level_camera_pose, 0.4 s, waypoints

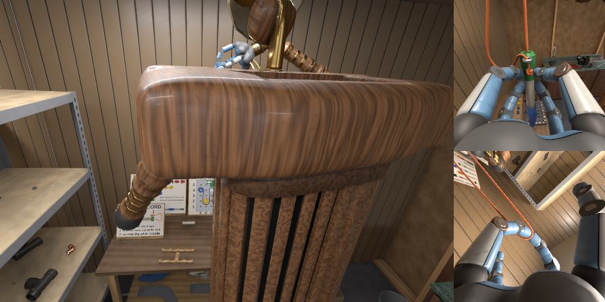R -41 34 1079, -88 47 -10, -47 -88 -5, 0, tips 0 -7 163, 115 0 177, 0 7 163, -115 0 177. L -20 448 1068, 100 -3 5, 1 -67 -74, 25, tips 0 23 177, 22 -4 177, 3 -22 177, -23 3 177. Base. Camera 1127, 2 39 92, 100 -5 0
R490509520412547490453412495000t500500500i500500500m500500500r500500500 L495612517600497505501433426025t500500500i500500500m500500500r500500500 B500500500

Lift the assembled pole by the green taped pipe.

R490508520412547490453412495000t500505496i501500500m500491494r499500500 L495612517600497505502432427011t501492496i488504494m498511495r510497495 B500501500
